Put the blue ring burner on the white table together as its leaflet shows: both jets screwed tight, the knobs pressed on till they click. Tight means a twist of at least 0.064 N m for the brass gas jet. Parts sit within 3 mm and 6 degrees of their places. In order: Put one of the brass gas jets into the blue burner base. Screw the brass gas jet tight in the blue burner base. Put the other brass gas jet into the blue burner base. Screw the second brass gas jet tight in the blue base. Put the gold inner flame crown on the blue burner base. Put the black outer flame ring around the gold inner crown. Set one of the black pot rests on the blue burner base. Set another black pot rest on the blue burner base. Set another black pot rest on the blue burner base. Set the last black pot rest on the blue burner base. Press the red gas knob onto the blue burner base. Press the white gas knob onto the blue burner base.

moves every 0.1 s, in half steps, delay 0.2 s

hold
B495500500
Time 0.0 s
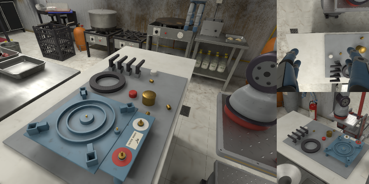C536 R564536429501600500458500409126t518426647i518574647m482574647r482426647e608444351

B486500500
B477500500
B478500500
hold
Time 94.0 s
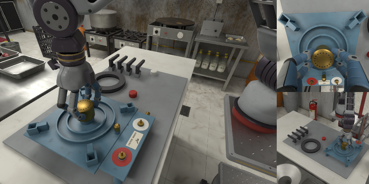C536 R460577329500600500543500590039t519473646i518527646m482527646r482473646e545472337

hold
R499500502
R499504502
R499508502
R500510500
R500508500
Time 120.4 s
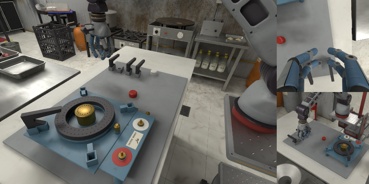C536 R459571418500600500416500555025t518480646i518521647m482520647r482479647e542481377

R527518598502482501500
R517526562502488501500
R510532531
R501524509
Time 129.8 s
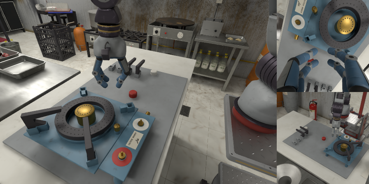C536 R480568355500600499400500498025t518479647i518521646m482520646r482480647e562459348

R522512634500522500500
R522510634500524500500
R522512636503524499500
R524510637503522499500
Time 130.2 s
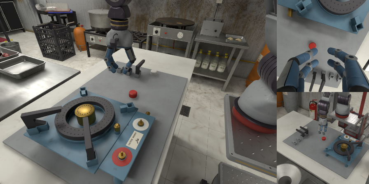C536 R484570382500600499401500514025t518479647i518521646m482520646r482480647e563459359

R522512634502522501500
R522510634502524501500
R521512625502522501500
R519516610501518498500
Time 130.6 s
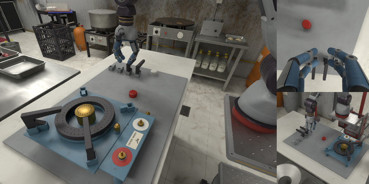C536 R488572410499600499405500530025t518479647i518521646m482520646r482480647e562462371

R512524575500512500500
R507534539502506501500
R503526514502502501500
R499512502
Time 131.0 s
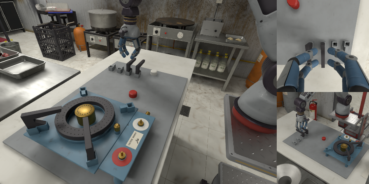C536 R491576429500600499409500541025t518479647i518521646m482520646r482480647e560468382

hold
hold
hold
R501518498
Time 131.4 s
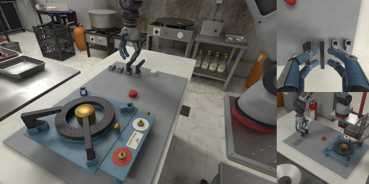C536 R491578430500600500409500541025t518479647i518521646m482520646r482480647e559469384

R501536498t500502500i500499500m500499500r500502500
R501544498t500505500i500496500m500495500r500505500
R500534500500502500500
R500520500t500505500i500496500m500495500r500505500
Rt500505500i500496500m500495500r500505500
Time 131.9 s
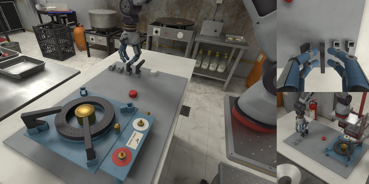C536 R491584430500600500409500541023t518481647i518520646m482519646r482481647e557471385

Rt500505500i500496500m500495500r500505500
Rt500499500i500496500m500495500r500505500
Ri500499500m500500499r500500499
Rt500507497i500492497m500491496r500510496
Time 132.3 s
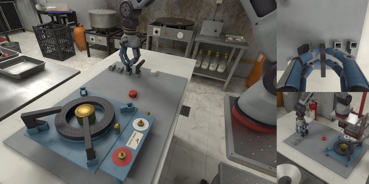C536 R491586430500600500409500542012t518487647i518515646m482514647r482486647e557472385

Rt500515494i500483492m500482491r500519491
Rt500519492i500477488m500475488r500526487
Ri500477488
R500484500m500475488
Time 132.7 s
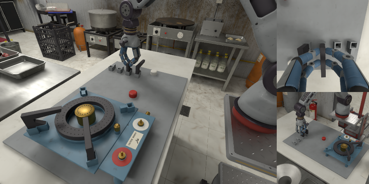C536 R491586430500600500409500542009t518488646i518513646m482513646r482488646e557472385

R500458500
R496436492500506500500
R489424479500518500500
R475436459500538500500
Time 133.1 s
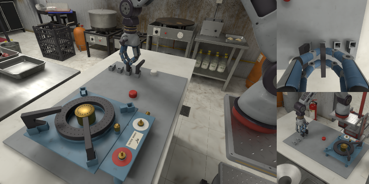C536 R491583430500600500409500542008t518488646i518513646m482512646r482488646e558471384

R463458439500560500500
R452480422498574499500
R449484415498580499500
R447484412500584500500
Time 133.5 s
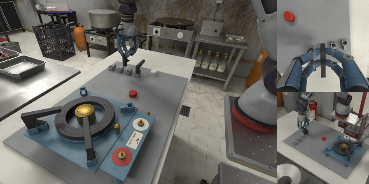C536 R487571422500600500423500563008t518488646i518513646m482512646r482488646e560466378

R447486412500586500500
R447486412498584499500
R447486412498584499500
R447484412500584500500
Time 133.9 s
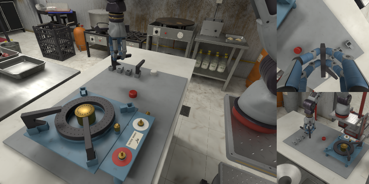C536 R477568405500600501470499595008t518488646i518513646m482512646r482488646e556466370

R447486412500584500500
R447486412497584501500
R447486412497584501500
R449484413500584500500
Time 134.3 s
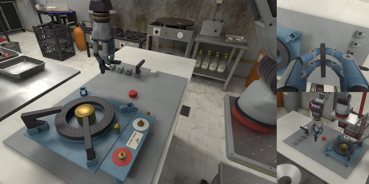C536 R466566387500600501528499596008t518488646i518513646m482512646r482488646e551468363

R449486415500584500500
R452488422500576500500
R461496434498564499500
R473510453498544499500
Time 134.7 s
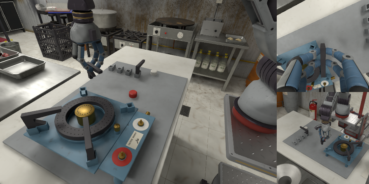C536 R456563369500600501576500564008t518488646i518513646m482512646r482488646e545472355

R486526475499524502500
R495530492499510502500
hold
hold
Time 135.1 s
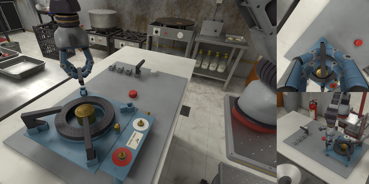C536 R450565359500600500593500536008t518488646i518513646m482512646r482488646e540476351

hold
hold
hold
R500500500501500498500
R501504498501500496500
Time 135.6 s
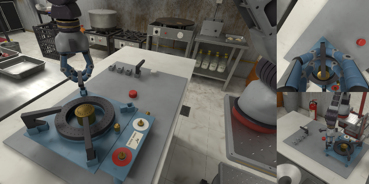C536 R450567358500600500594500534008t518488646i518513646m482512646r482488646e540476351

R500506496502498494500
R500508496502498494500
R501508498
R500508500501500498500
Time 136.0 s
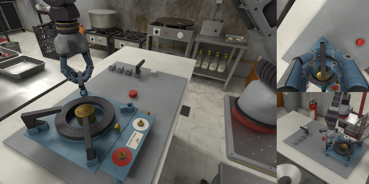C536 R450568358503600501594497535008t518488646i518513646m482512646r482488646e539477350

R500508500
R500510500
R502510501
R501512498
